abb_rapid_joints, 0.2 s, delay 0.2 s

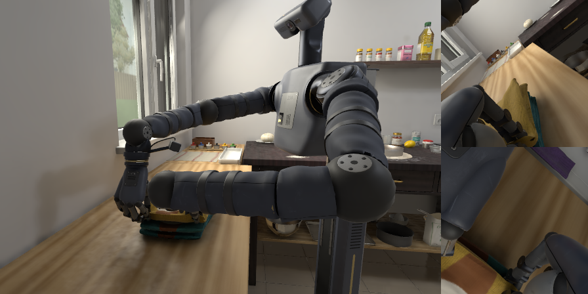R joints 80 -15 -93 38 89 -72 -21, 562 131 911, -12 -42 -90, 25 87 -43, 2, tips 15 35 125, 22 51 126, 7 53 126, -13 47 122, -28 49 109. L joints 45 54 -59 93 128 -72 -88, 425 162 915, -12 -41 -90, 25 87 -43, 2, tips 15 -35 125, 21 -51 126, 4 -53 126, -13 -49 122, -28 -49 109. Torso joints 730. Base. Camera 458 784 1206, -15 -97 -17, -99 15 0
T_ROB_R: MoveAbsJ [80.2,-15.4,-93.4,37.8,88.9,-71.6,-20.8], vmax, fine, tool0;
T_ROB_R: g_MoveTo 1.7;
T_ROB_R: Set_thumb [15.1,35.1,124.7];
T_ROB_R: Set_index [21.9,51.0,125.9];
T_ROB_R: Set_middle [6.9,52.6,125.9];
T_ROB_R: Set_ring [-12.6,47.4,121.8];
T_ROB_R: Set_little [-28.0,48.7,108.7];
T_ROB_L: MoveAbsJ [44.7,54.1,-59.3,92.9,127.9,-71.9,-88.0], vmax, fine, tool0;
T_ROB_L: g_MoveTo 1.9;
T_ROB_L: Set_thumb [14.6,-35.0,125.0];
T_ROB_L: Set_index [21.3,-51.0,125.9];
T_ROB_L: Set_middle [4.1,-52.8,126.2];
T_ROB_L: Set_ring [-12.8,-48.8,122.4];
T_ROB_L: Set_little [-28.0,-49.0,109.2];
Set_torso [730.1];
Set_base [0.0,0.0,0.0];

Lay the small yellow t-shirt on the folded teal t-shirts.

T_ROB_R: MoveAbsJ [80.0,-16.1,-93.2,36.5,89.0,-71.3,-21.5], vmax, fine, tool0;
T_ROB_R: g_MoveTo 0.0;
T_ROB_R: Set_thumb [20.0,74.6,104.2];
T_ROB_R: Set_index [18.4,28.5,115.0];
T_ROB_R: Set_middle [5.2,40.2,119.3];
T_ROB_R: Set_ring [-12.5,48.0,121.7];
T_ROB_R: Set_little [-27.6,49.2,109.2];
T_ROB_L: MoveAbsJ [44.8,54.3,-59.2,92.5,127.8,-72.4,-88.3], vmax, fine, tool0;
T_ROB_L: g_MoveTo 0.0;
T_ROB_L: Set_thumb [20.5,-76.1,103.4];
T_ROB_L: Set_index [18.8,-28.1,114.4];
T_ROB_L: Set_middle [4.9,-40.0,119.3];
T_ROB_L: Set_ring [-12.2,-46.9,121.8];
T_ROB_L: Set_little [-27.7,-49.2,109.2];
